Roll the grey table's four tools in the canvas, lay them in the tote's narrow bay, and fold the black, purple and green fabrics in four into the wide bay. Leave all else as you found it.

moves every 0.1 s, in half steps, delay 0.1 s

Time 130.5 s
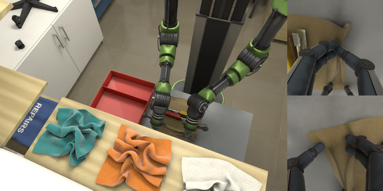C561 R500788359500600500536500593038t500471645i512527647m488527647e518714459 L541781350500600502464502407000t500507646i512497648m488495648e614713419

R502504502
hold
hold
R501504504t500502499i500498499m500498499
R503504507t500507498i500494498m500494498
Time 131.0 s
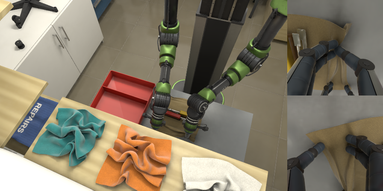C561 R500789359500600500536500593038t500472645i512527647m488527647e518713459 L541781350500600502464502407000t500507646i512497648m488495648e614713419

R503504508t500513496i500489497m500489497
R503502508t500515496i500488497m500488497
R503502508t500512497i500490498m500490498
R503500507t500509498i500492499m500492499
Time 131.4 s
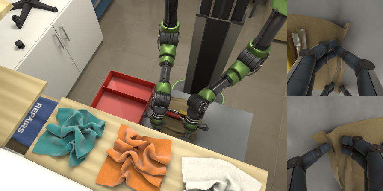C561 R500789360500600500536500593015t500485642i512517644m488517644e518714460 L541781350500600502464502407000t500507646i512497648m488495648e614713419

R503500507t500506499i500493499m500493499
R503498507t500505499i500494499m500494499
R503498508t500505499i500495499m500494499
R503500508i500496500
